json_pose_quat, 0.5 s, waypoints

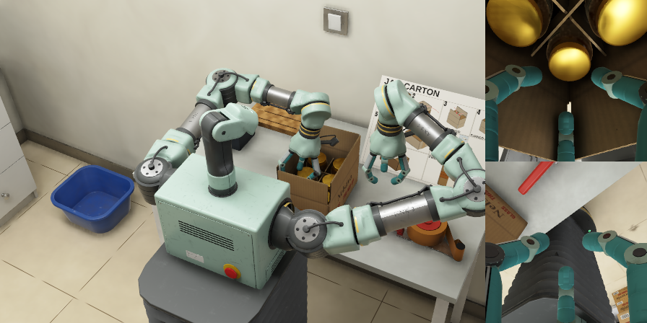R 330 -293 301, 0 0 -100, -94 -34 0, 40, tips 0 -28 146, 24 14 147, -24 14 147. L 394 -18 149, -15 17 -97, -27 -95 -13, 58, tips 0 37 146, 32 -17 146, -32 -19 145. Base. Camera -826 -604 1380, 64 41 -65, 48 -87 -7
{"right": {"position": [0.330, -0.293, 0.301], "rotation": [0.001, -0.820, 0.573, 0.000], "gripper": 0.040, "thumb": [0.000, -0.028, 0.146], "index": [0.024, 0.014, 0.147], "middle": [-0.024, 0.014, 0.147]}, "left": {"position": [0.394, -0.018, 0.149], "rotation": [0.075, -0.985, 0.130, 0.088], "gripper": 0.058, "thumb": [0.000, 0.037, 0.146], "index": [0.032, -0.017, 0.146], "middle": [-0.032, -0.019, 0.145]}, "base": [0.000, 0.000, 0.000]}

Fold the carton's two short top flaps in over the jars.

{"right": {"position": [0.392, -0.282, 0.291], "rotation": [0.000, -0.815, 0.579, -0.001], "thumb": [0.000, -0.028, 0.147]}, "left": {"position": [0.392, -0.024, 0.229], "rotation": [0.040, -0.992, -0.079, 0.090], "gripper": 0.106, "thumb": [0.000, 0.062, 0.146], "index": [0.054, -0.032, 0.146], "middle": [-0.054, -0.032, 0.146]}}
